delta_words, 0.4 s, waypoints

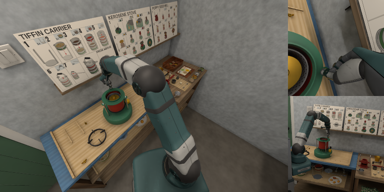R -247 523 576, 30 93 22, -91 21 35, 0, tips 42 39 122, 22 59 124, 7 44 75. Base. Camera 773, 0 75 66, 100 0 0

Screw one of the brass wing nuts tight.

R up 1 away 2 cw 1 open 14t514484495i499510499m500500500 B500500500
